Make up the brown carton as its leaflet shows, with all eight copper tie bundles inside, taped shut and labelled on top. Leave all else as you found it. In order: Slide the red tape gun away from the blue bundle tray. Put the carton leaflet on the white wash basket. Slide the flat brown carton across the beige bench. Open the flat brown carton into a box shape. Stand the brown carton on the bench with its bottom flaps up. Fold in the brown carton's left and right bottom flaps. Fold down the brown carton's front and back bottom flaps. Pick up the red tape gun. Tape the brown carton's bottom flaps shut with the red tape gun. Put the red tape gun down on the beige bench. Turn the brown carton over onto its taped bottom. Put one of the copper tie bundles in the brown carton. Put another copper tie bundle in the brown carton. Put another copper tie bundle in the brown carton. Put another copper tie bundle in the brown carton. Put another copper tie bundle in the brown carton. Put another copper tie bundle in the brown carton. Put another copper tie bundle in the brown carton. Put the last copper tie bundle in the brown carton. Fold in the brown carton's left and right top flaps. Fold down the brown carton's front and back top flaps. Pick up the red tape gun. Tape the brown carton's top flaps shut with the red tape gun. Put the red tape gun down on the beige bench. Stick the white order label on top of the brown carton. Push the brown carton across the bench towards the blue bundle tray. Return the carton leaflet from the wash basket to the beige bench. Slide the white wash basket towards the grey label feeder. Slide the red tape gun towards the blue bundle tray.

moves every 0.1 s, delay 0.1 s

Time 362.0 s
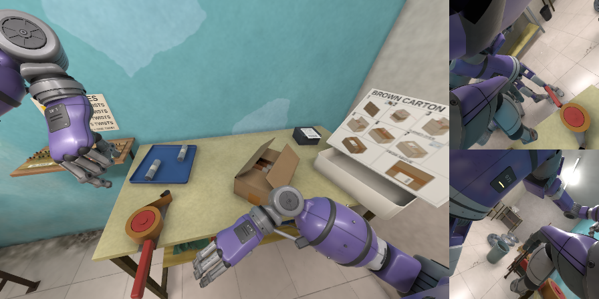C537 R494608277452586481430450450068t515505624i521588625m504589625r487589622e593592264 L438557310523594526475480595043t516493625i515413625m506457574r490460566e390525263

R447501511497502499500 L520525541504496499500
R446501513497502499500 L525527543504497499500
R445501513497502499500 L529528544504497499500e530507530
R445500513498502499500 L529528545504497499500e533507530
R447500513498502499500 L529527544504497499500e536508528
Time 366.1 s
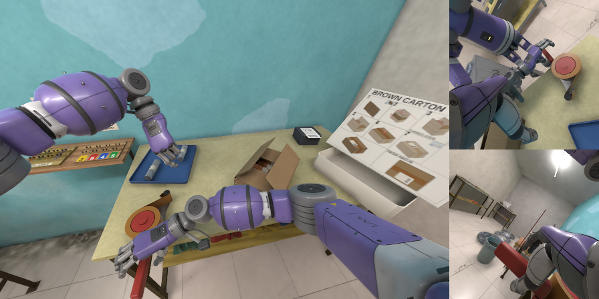C537 R442629284454586476424448461068t515505624i521588625m504588625r487589622e551579299 L457579347523590538465471589043t516493625i515413625m506457574r490460566e414533285

R492520495500501500500
R492517496
R492515496
R492514496
R492514496e489505494
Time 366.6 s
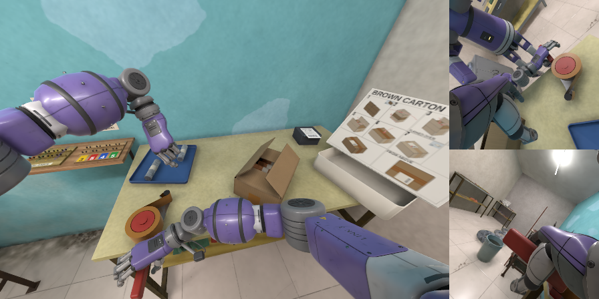C537 R438638282454586476424448461068t515505624i521588625m504588625r487589622e546586294 L457579347523590538465471589043t516493625i515413625m506457574r490460566e414533285

R493513497
R495508498
R498504499
hold
hold
Ri500495500m500494500r500495500
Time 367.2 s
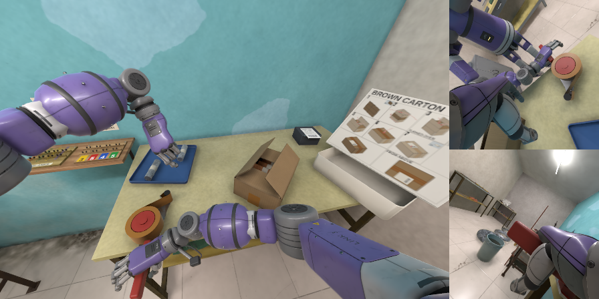C537 R435643281454586476424448461068t515505624i521588625m504588625r487589622e542589292 L457579347523590538464471589043t516493625i515413625m506457574r490460566e414534285

Ri501488500m500490501r499487500
Ri502492502m499492502r497488501
Ri502484498m500485496r499485498
Ri501484497m501485496r500485497
Ri500485497m501485495r501485496
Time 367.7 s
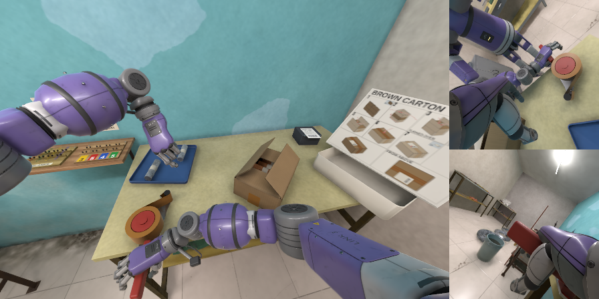C537 R435643281454586477424448461052t515505624i523572625m504573624r486571621e542589292 L457579347523590538465471589043t516493625i515413625m506457574r490460566e414534285

Ri499485495m501486494r502486495
Ri498486494m500487493r502487494
Ri498486493m500487492r502487493
Ri498487493m500488492r502488492
Ri499488492m500489491r502489492
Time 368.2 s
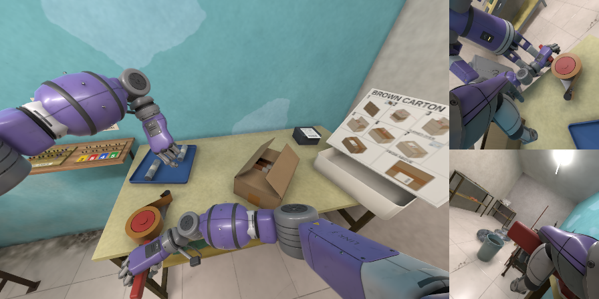C537 R435643281454586477424448461031t515505624i521550617m505552615r488551613e542589292 L457579347523590538465471589043t516493625i515413625m506457574r490460566e414534285

Ri499488491m501490490r501489491
Ri499490491m500491490r501490490
Ri499493492m500492489r501491490
Ri499496493m500492489r501492490
Ri498496493m500493489r501493489
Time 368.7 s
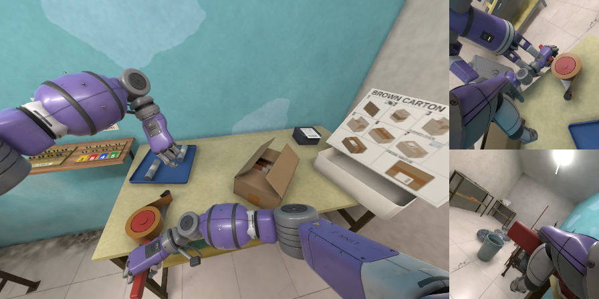C537 R435643281454586477424448461013t515505624i519532603m505535597r491532596e542589292 L457579347523590538465471589043t516493625i515413625m506457574r490460566e414533285

Ri498497493m500494488r501494489
Ri499497494m500497491r501495489
Ri500499496m500499493r501497491
Rm500501494r500499493
Rr500501495
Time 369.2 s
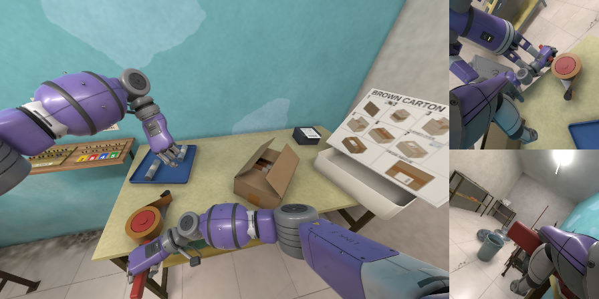C537 R435643281454586477424448461008t515505624i518528593m505528581r492524580e542589292 L457579347523590538465471589043t516493625i515413625m506457574r490460566e414533285

Rm500502495r500501496
Rm500502496r500502496
Rm500502496r500502496
Rm501502496r500502496
Rm501502496r499502496
Rr499502496
Rm500502495r499502495
hold
Rr499501495
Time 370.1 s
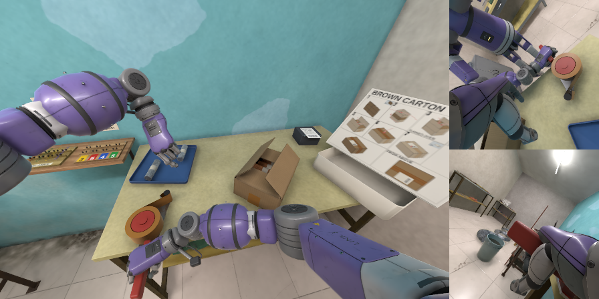C537 R435643281454586476424448461009t515505624i518528593m506532574r491528571e542589291 L457579347523590538465471589043t516493625i515413625m506457574r490460566e414534285

hold
Rt500516500
Rt499528500
Rt500532497
Rt503533492
Rt505532489i499498497
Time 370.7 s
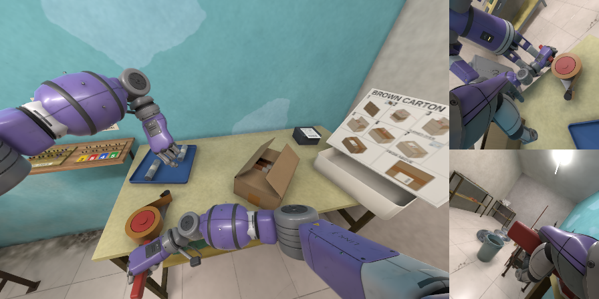C537 R435643281454585476424448462000t514527625i518529594m506532574r491528571e542589291 L457579347523590538465471589043t516493625i515413625m506457574r490460566e414533285

Rt505531489i499496496
Rt506526491i499494495
Ri499492494
Rt505523492
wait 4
R500499499
hold
hold
hold
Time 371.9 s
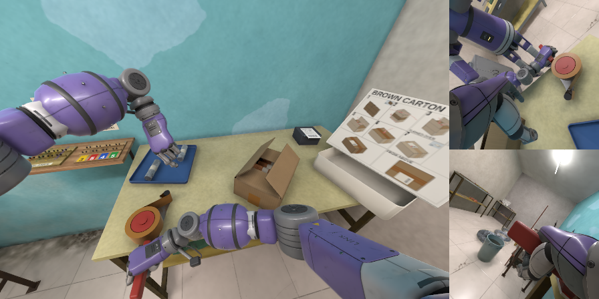C537 R435643280454585476424448462000t516535622i519534597m506532574r491528571e542589291 L457579347523590538465471589043t516493625i515413625m506457574r490460566e414533285

R499485499
R499471500
R499461501
R501463501t511522492i499492493e507473521
R501461500t515522492i499493493
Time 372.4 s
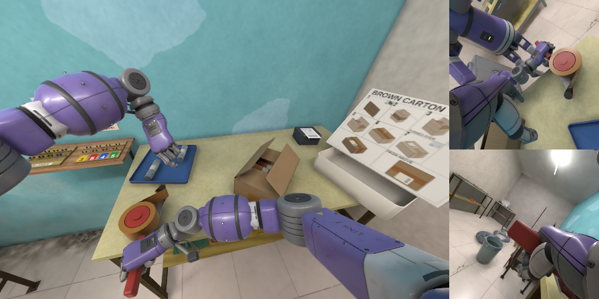C537 R435632280454585476423448462000t516535622i519534597m506532574r491528571e544584296 L457579347523590538465471589043t516493625i515413625m506457574r490460566e414533285

R501463500t515522492
R500477500i499494494
R500492500i499495494
R500498500i499495494
hold
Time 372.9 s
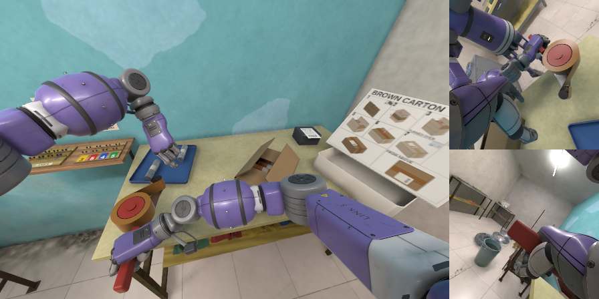C537 R435621280454585475423448462000t523537622i520536597m506532574r491528571e546575302 L457579347523590538464471589043t516493625i515413625m506457574r490460566e414534285

R500499500503500500500t500503499i499494494
Rt495486502i499495494
Ri499496495
Rt500492501
Rt496495501i500500499
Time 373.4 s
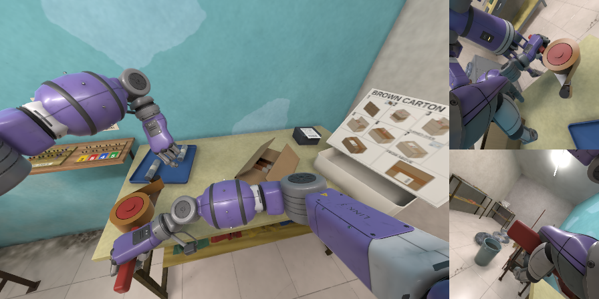C537 R435621280454586476423449461000t519526624i519533592m506532574r491528571e546574303 L457579347523590538465471589043t516493625i515413625m506457574r490460566e414533285

Rt495497501i500500498
Rt494498500i500500497
hold
hold
hold
Rt502474501i500500499
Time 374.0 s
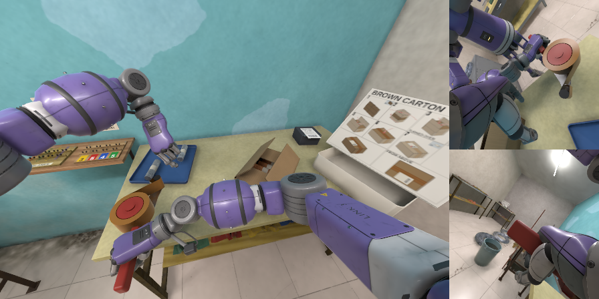C537 R435621280454586476423449461000t514522624i519533589m506532574r491528571e546574303 L457579347523590538465471589043t516493625i515413625m506457574r490460566e414534285

Rt502473501i500500498
Rt502473498i500500497
Rt500485497i500500497
hold
Ri500500498
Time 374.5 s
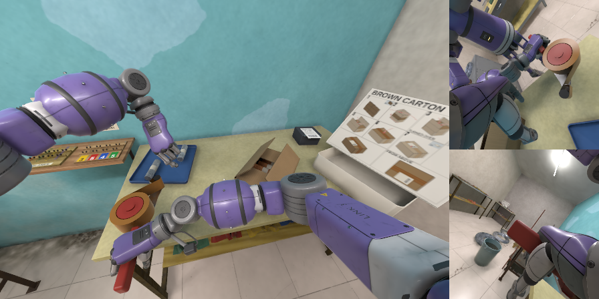C537 R435621280454586476423449461028t515490624i519533586m506532574r491528571e546574303 L457579347523590538464471589043t516493625i515413625m506457574r490460566e414534285

Ri500500498
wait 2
Ri500499493
Ri500498492
Ri500498495
Ri500499500
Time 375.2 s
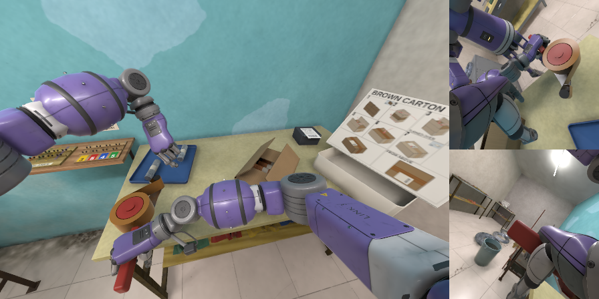C537 R435621280454586476423449461029t515488623i519532578m506532574r491528571e546574303 L457579347523590538465471589043t516493625i515413625m506457574r490460566e414534285

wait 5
Rt499515502
Rt498526503
Rt498534503
Rt500533501
Rt504535496
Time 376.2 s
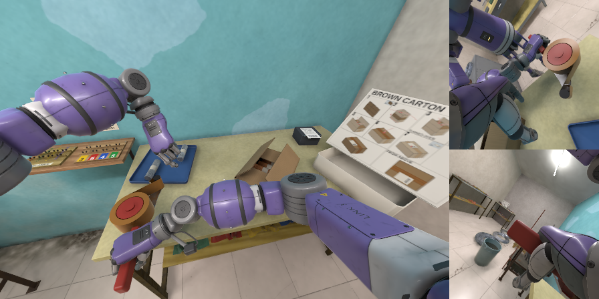C537 R435621280454586476423449461000t513517627i519531578m506532574r491528571e546574303 L457579347523590538465471589043t516493625i515413625m506457574r490460566e414534285

Rt503536491
Rt505536487
Rt507534484
Rt506532482
Rt506530482
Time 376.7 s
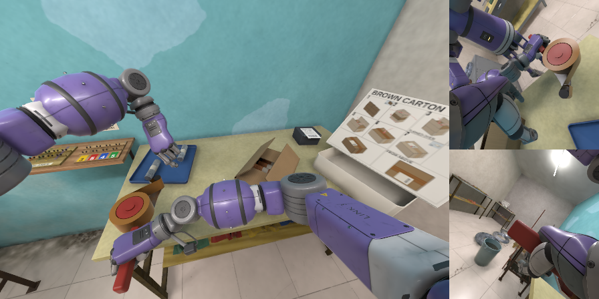C537 R435621280454586476423449461000t518543621i519534577m505534574r491528571e546574303 L457579347523590538465471589043t516493625i515413625m506457574r490460566e414534285

hold
hold
R502477507498511503500 L493485491499497499500
R504454513494523506500t506524485 L486470481498495498500
R506441517492528508500t506524485 L481460476499494498500
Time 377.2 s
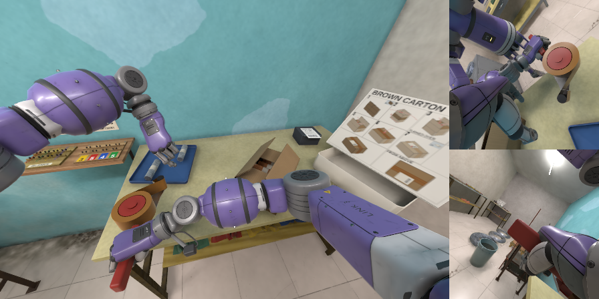C537 R435615282450584478421446471000t517553614i520536577m506533575r491529572e547573303 L455575345522590538462472588043t516493625i515413625m506457574r490460566e413533284

R508444517491527509500t504524485e510430523 L482462475498494498500
R509447523491527510500t503523486e512444513 L481462476498493498500e477484480
R511451527491526510500e515463505 L482463477498494497500e479484480
R512450531491524512500e519474501 L482460476499494497500
R514454534491522512500 L482462476498494497500
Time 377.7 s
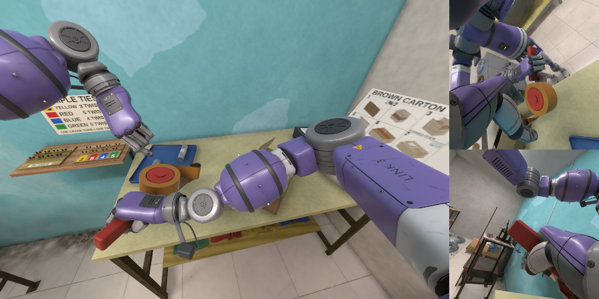C537 R439587293430571492429432519000t516555613i520537577m506533574r491528572e556545312 L446556333522590538452476584043t516493625i515413625m506457574r490460566e400525274

R514457537492520513500 L482462476498494498500
R515460539493519513500 L483463477498494498500
R517464541493518514500 L486468479498494498500
R518465542494516514500 L491475483498494497500
R518467543495515514500 L498485487498493497500
